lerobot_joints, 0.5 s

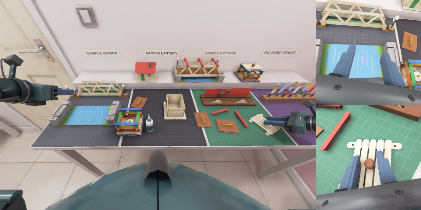R joints 81 76 -124 53 -1 56 -110, 461 -566 32, 57 51 -64, 67 -74 0, 28. L joints 104 96 -104 127 -114 44 30, 465 370 220, 76 -14 -63, -19 -98 0, 44. Torso joints 383. Base. Head 0 46. Camera 110 0 510, 69 0 -72, 0 -100 0
{"right_j1.pos": 80.8, "right_j2.pos": 76.4, "right_j3.pos": -124.4, "right_j4.pos": 53.4, "right_j5.pos": -0.9, "right_j6.pos": 56.4, "right_j7.pos": -110.3, "right_grip.pos": 25, "left_j1.pos": 103.7, "left_j2.pos": 95.7, "left_j3.pos": -103.8, "left_j4.pos": 127.0, "left_j5.pos": -114.2, "left_j6.pos": 44.3, "left_j7.pos": 30.5, "left_grip.pos": 40, "t1.pos": 382.9, "forward.pos": 0.0, "left.pos": 0.0, "turn_left.pos": 0.0, "pan.pos": 0.0, "tilt.pos": 46.0}

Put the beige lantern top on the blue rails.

{"right_j1.pos": 78.7, "right_j2.pos": 75.4, "right_j3.pos": -124.0, "right_j4.pos": 52.2, "right_j5.pos": 1.1, "right_j6.pos": 56.4, "right_j7.pos": -111.7, "right_grip.pos": 8, "left_j1.pos": 103.8, "left_j2.pos": 95.7, "left_j3.pos": -103.8, "left_j4.pos": 127.0, "left_j5.pos": -114.2, "left_j6.pos": 44.3, "left_j7.pos": 30.5, "left_grip.pos": 40, "t1.pos": 382.9, "forward.pos": 0.0, "left.pos": 0.0, "turn_left.pos": 0.0, "pan.pos": 0.0, "tilt.pos": 46.0}
